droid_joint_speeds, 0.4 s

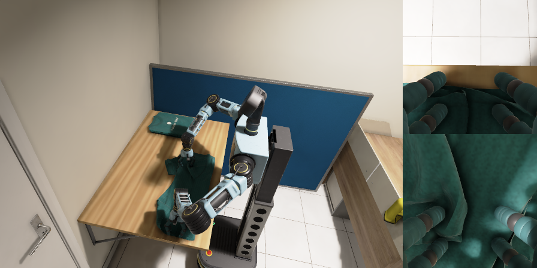R joints 81 45 -117 106 73 -60 47, 406 -187 34, 0 0 -100, 94 34 0, 47, tips 18 -31 131, 19 32 131, -19 31 131, -19 -31 131. L joints 77 58 -120 117 -128 81 72, 344 327 32, 0 42 -91, 100 -1 0, 46, tips 18 31 131, 19 -31 131, -19 -32 131, -19 31 131. Torso joints 752. Base. Camera 179 992 1259, 9 -78 -62, -98 -18 8

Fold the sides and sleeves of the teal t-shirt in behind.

[0.02, 0.01, 0.01, 0.02, 0.01, -0.02, 0.00, 0.58, 0.000, 0.000, 0.000, 0.000, 0.000, 0.000, 0.000, 0.000, 0.000, 0.000, 0.000, 0.000, 0.02, 0.02, 0.01, 0.03, 0.01, 0.03, -0.01, 0.59, 0.000, 0.000, 0.000, 0.000, 0.000, 0.000, 0.000, 0.000, 0.000, 0.000, 0.000, 0.000, 0.000, 0.000, 0.000, 0.000]
